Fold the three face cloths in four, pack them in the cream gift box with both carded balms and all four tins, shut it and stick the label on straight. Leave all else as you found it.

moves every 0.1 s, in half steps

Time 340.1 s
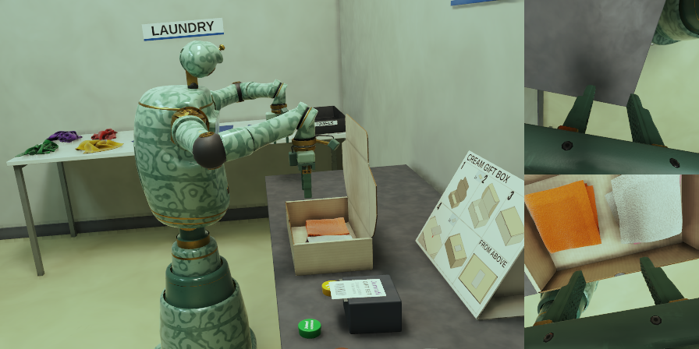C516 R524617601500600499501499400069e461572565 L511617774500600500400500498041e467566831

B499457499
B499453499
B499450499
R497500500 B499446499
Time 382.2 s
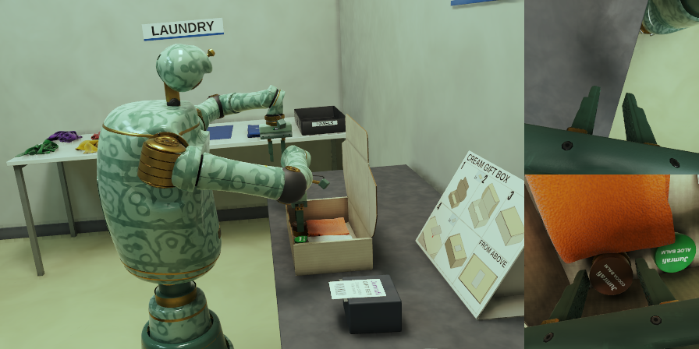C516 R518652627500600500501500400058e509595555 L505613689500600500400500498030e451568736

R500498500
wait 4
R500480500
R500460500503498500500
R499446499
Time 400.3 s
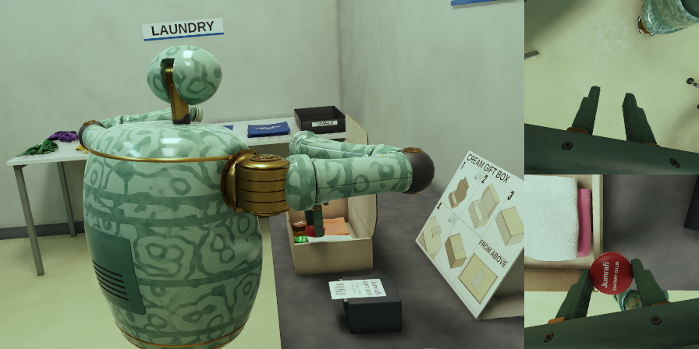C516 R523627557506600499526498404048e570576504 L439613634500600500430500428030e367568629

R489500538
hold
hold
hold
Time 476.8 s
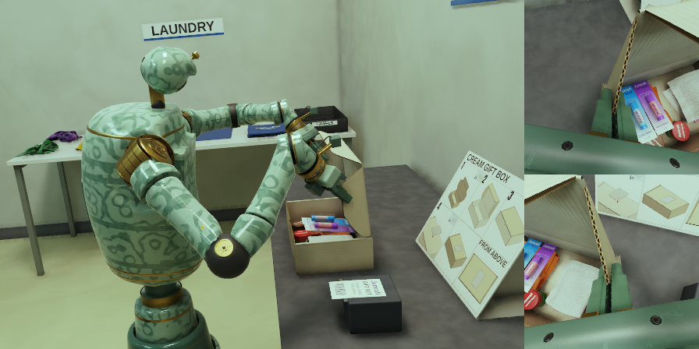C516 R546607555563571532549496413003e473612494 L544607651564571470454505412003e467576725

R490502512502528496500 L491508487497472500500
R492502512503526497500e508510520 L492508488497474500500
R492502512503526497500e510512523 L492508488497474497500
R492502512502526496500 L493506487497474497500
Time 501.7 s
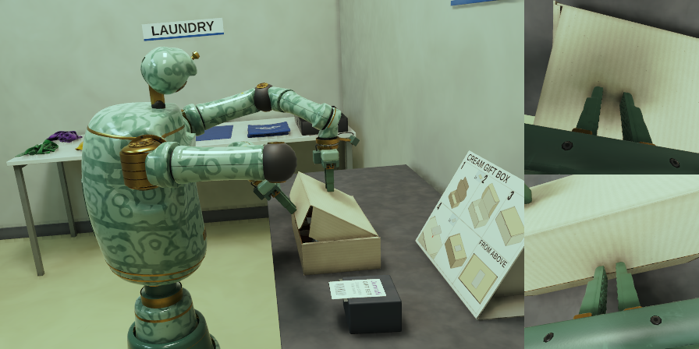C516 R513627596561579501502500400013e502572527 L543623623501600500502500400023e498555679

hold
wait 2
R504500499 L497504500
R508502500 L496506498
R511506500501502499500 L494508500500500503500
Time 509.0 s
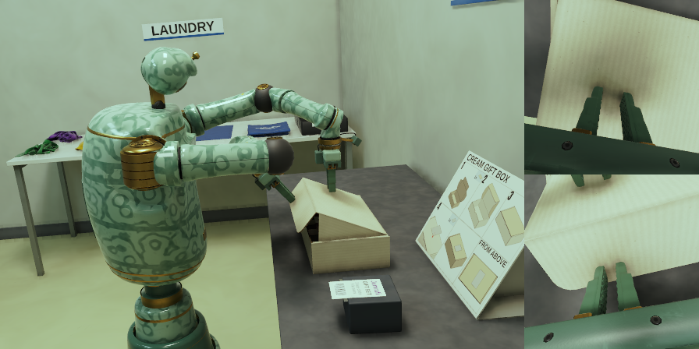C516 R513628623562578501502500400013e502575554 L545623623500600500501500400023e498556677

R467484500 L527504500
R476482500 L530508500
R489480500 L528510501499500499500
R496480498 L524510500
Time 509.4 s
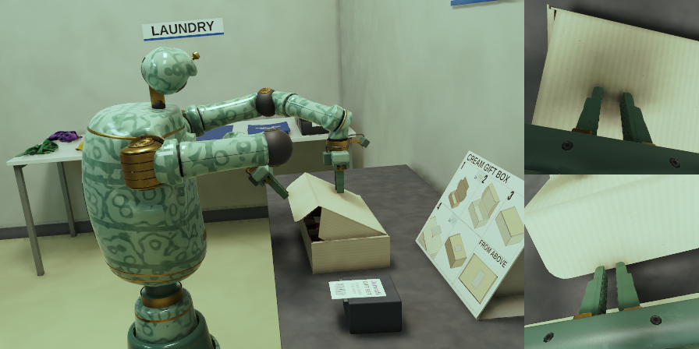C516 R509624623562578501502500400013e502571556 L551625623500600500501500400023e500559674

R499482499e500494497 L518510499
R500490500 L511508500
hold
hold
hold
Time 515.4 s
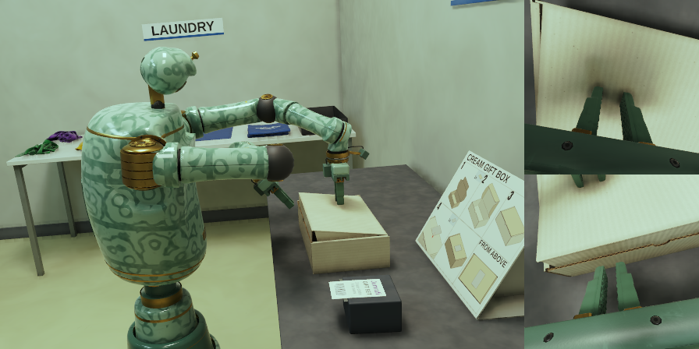C516 R512632621562579501502500400013e502579552 L550634623501600500502500400023e500564674

hold
L500500500
hold
hold
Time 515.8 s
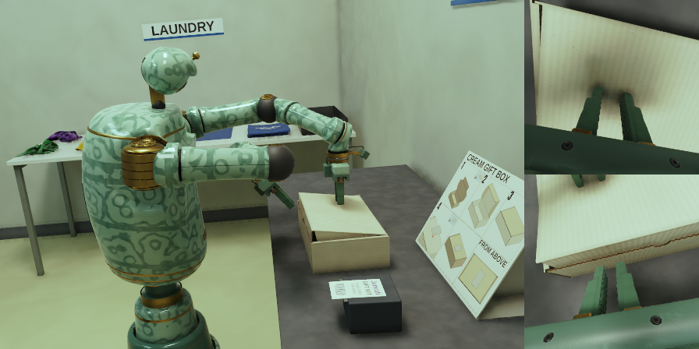C516 R513632621562579501502500400013e502579552 L550633623500600500502500400023e500564674

hold
L499502501
L499504501
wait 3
L499506501
hold
L499508501
hold
hold
L499510501
hold
L499512501
hold
hold
L499506501
L499502501
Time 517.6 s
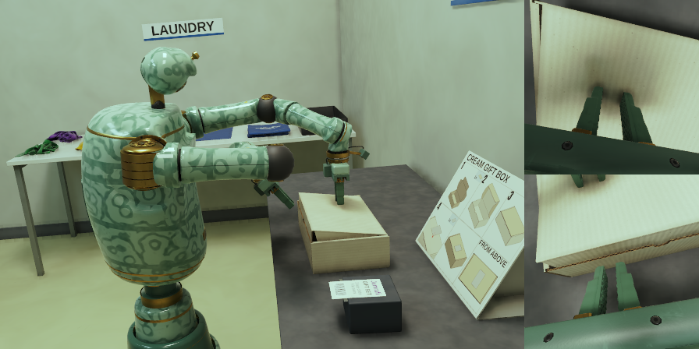C516 R513632621562579501502500400013e502579552 L550634623500600500502500400023e500564674

hold
hold
L499498501
L499494501
L500490500
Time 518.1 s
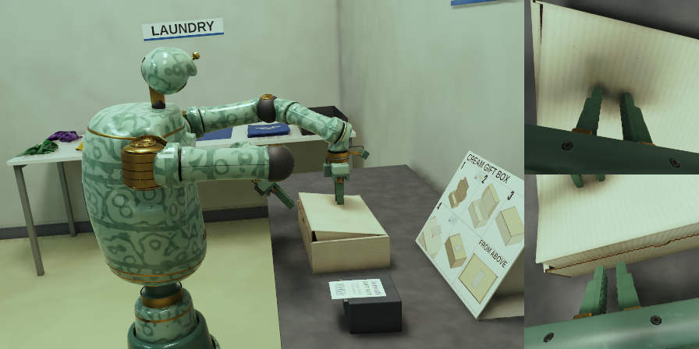C516 R513632621562579501502500400013e502579552 L550633623500600500502500400023e500564674

L501486499
L501486499
L500488500
L500488500
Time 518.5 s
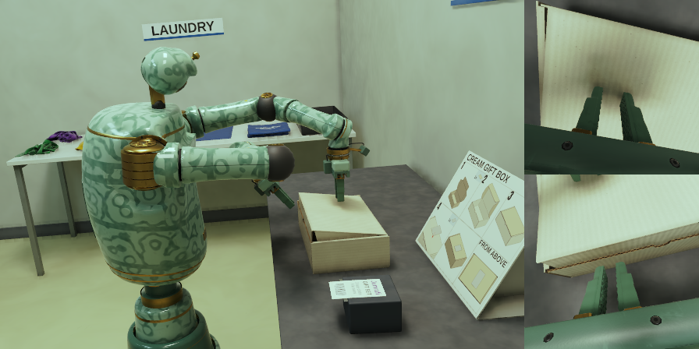C516 R513632621562579501502500400013e502579552 L550631623500600500502500400023e500563674

L500490500
hold
hold
L500498500
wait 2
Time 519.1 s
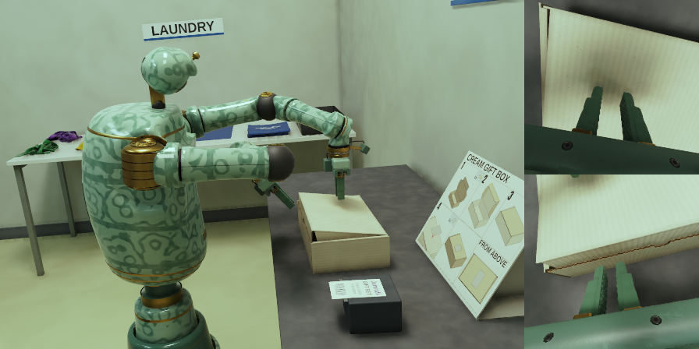C516 R513632621562579501502500400013e502579552 L550629623500600500502500400023e500562674

hold
hold
R501490475496496501503 L500494497500500500506
R502482446491490502507 L502490493500500500512
R504476431491486502500 L503486489
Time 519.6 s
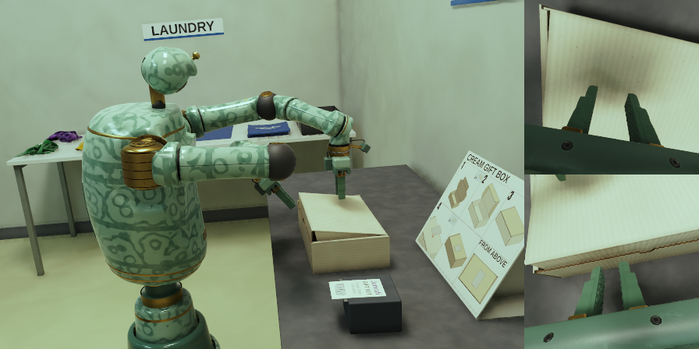C516 R513629614561579501506497400020e503577547 L551628622500600500502500400035e500562673

R504478431490488504505 L503486489500500500506
R506480429490488504500 L502488490
R506480427490486504504e493494422 L502490493500500500507
R506482421487486504500e489498415 L503490492
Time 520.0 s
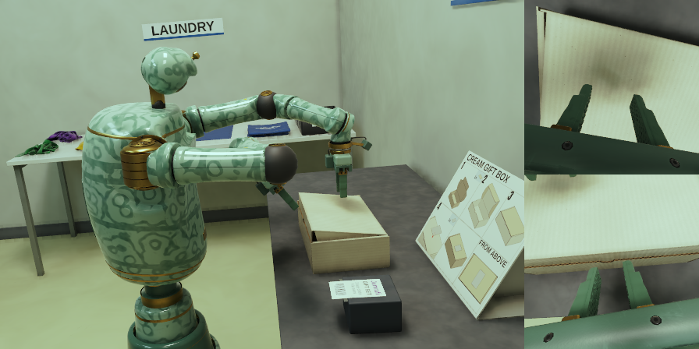C516 R514625599559581502517490402029e503574530 L551626621500600500502500400048e500561671

R506482415487484504500 L503492489500500500505
R505484411487482504500 L503496489
R507488407486480505500 L502498490500500500504
R508488403484480506500 L503498489
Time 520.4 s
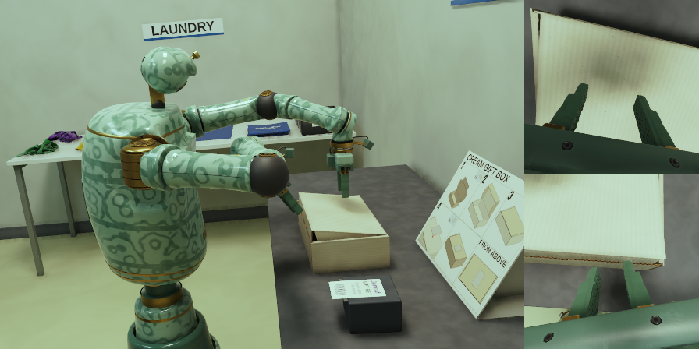C516 R516622579556583502531481407029e497574509 L552625618500600500502500400057e500561668

R509488397484478506500 L503498489500500500504
R509488391484476506500 L502498487
R509488391484476506500 L502496487500500497504
R509490391484474506500 L505498487
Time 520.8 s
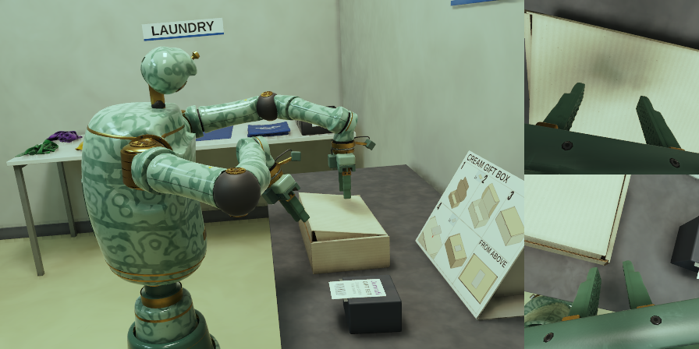C516 R518620557552586502547474416029e482575486 L553625616501600500502500400065e501561665

R507492390483474508500 L503498489500500500504
R506496391483474508500 L502498487
R503496394483474505500 L503498489
R498498401484474506500 L503500489
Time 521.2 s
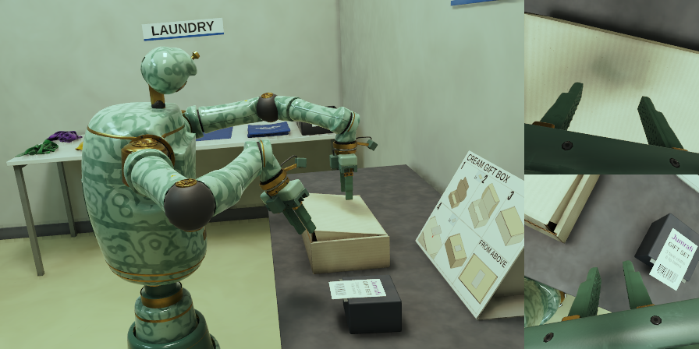C516 R519619534547588501563467430029e461575470 L554625613500600500502500400069e501562662

R494500405486474505500 L502500490
R491500410486474505500 L502498490
R485500416487474507500 L502498490
R482500421488476505500 L502498490
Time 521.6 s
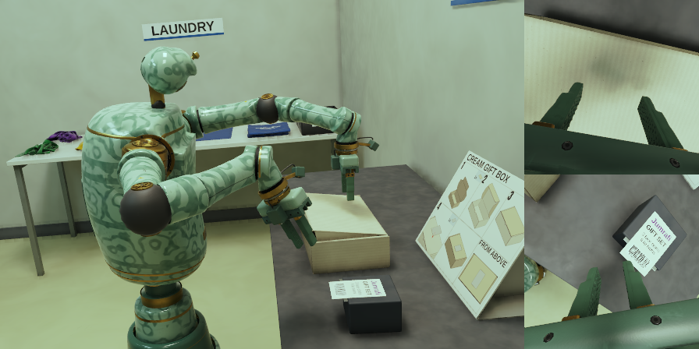C516 R517619515543590502577464446029e443573464 L555625611500600500502500400069e501562659

R479500424490476504500 L502500493
R476500430490478504500 L500500494
R474500434490480504500 L500500494
R476500438490480504500 L502500493
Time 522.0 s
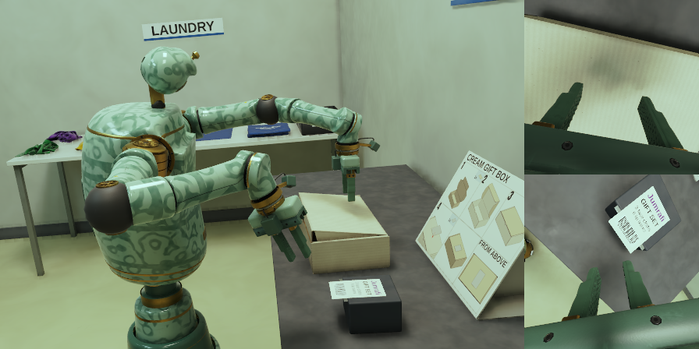C516 R512619500541591502585463462029e428570462 L555625609500600500502500400069e501563657

R476498441490480504500 L502498493
R475498444491482505500 L500498494
R475500449491484505500 L499498496
R484500468494490503500 L500500497
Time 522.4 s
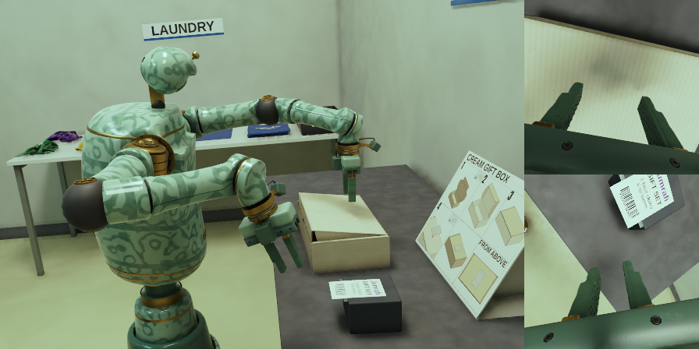C516 R507619489538593501590464475029e419568462 L555625608500600500502500400069e501563656

hold
hold
hold
B501500500
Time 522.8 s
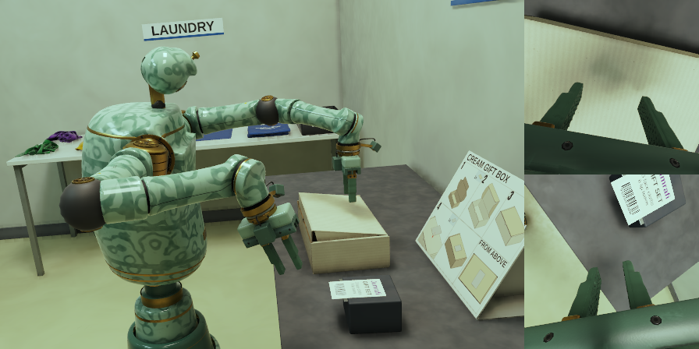C516 R507619488538593501590464476029e418568462 L555625608500600500502500400069e501563655

B504500500
B509500500
B515500500
B519500500
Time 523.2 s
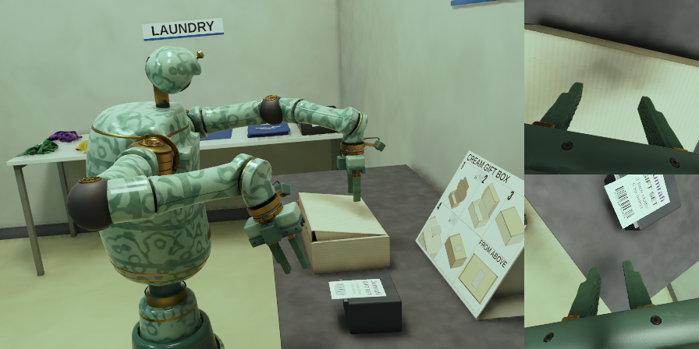C516 R511619488538593501590464476029e421568462 L560625608500600500502500400069e504563655

B522500500
B524500500
B526500501
B526500501
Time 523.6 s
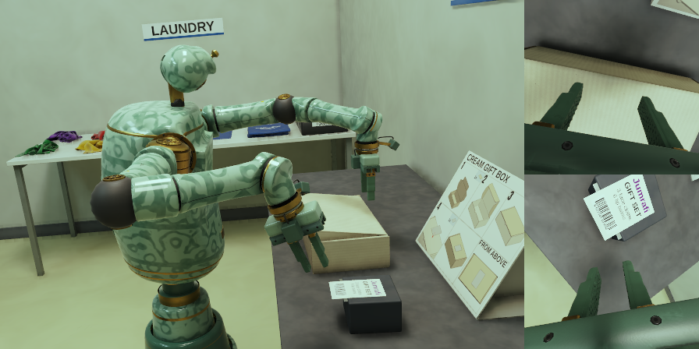C516 R522619489538593501590464476029e431568462 L570625609500600500502500400069e514563656

B526500500
B524500500
B521500500
B518500500
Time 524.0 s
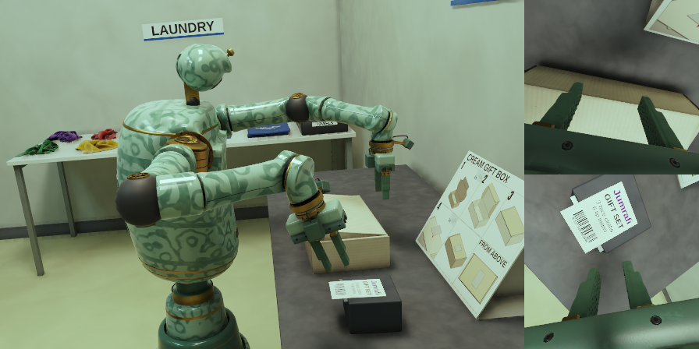C516 R532619489537593501590464476029e442568462 L580625609500600500502500400069e524563656

B514500500
B509500500
hold
hold
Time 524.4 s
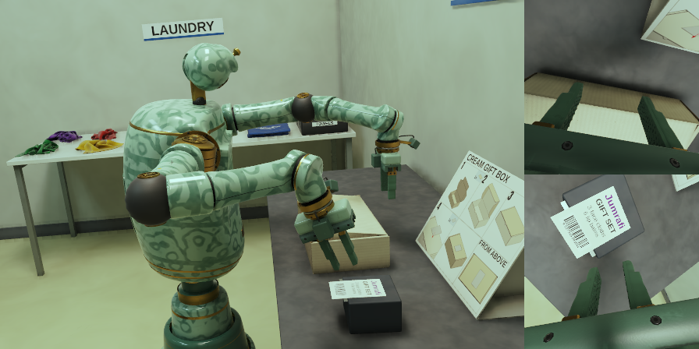C516 R535619489537593501590464476029e446568463 L583625609500600500502500400069e529563656

hold
hold
hold
hold
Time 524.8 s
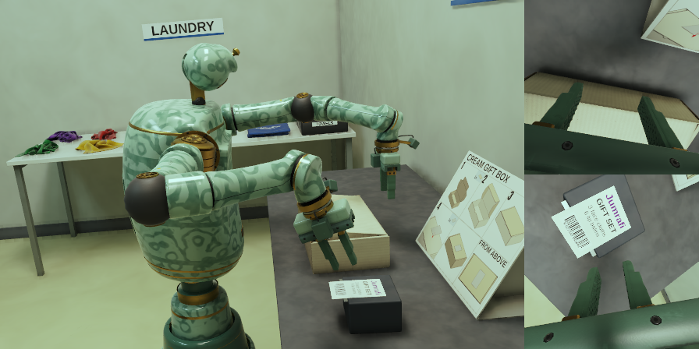C516 R535619489538593501590464476029e446568463 L583625609500600500502500400069e529563656

hold
L500520500
L503542500
L503560500
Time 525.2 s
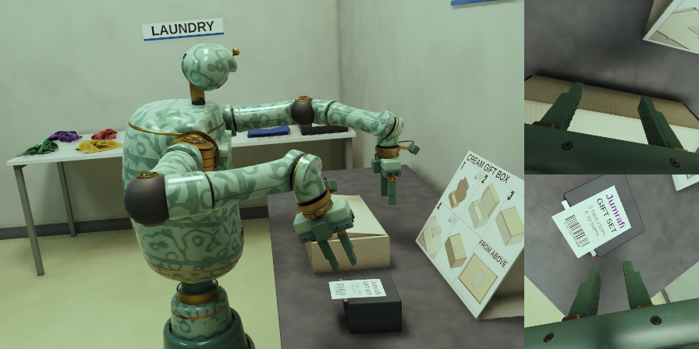C516 R535619489538593501590464476029e446568463 L584631609500600500502500400069e529566655

L503566500
L503570500
L503568500
L503562500
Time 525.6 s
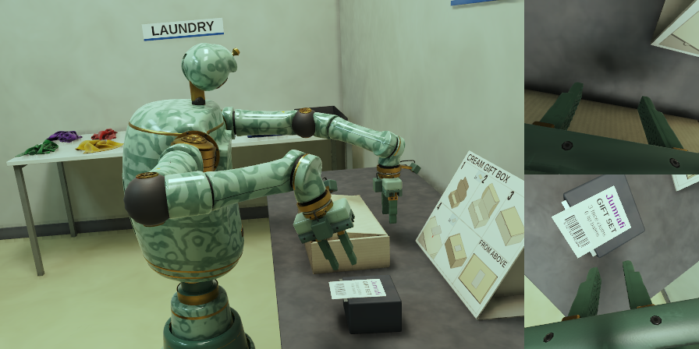C516 R535619489538593501590464476029e446568463 L584645609500600500502500400069e529575653

L503550500
L501528501
hold
hold
hold
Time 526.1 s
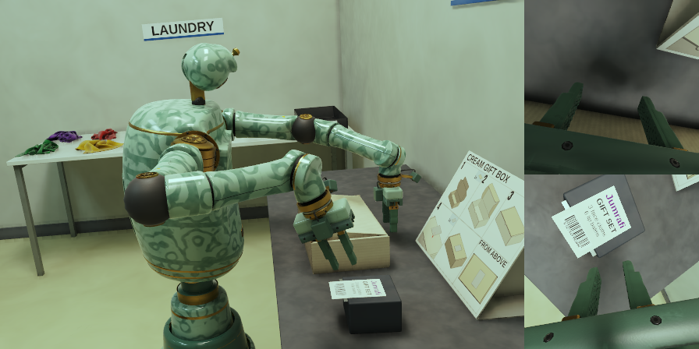C516 R535619489538593501590464476029e446568463 L585651609500600500502500400069e528579651

L460498498e507478543
L419498498e508464577
L401498502e504460575
L412498502
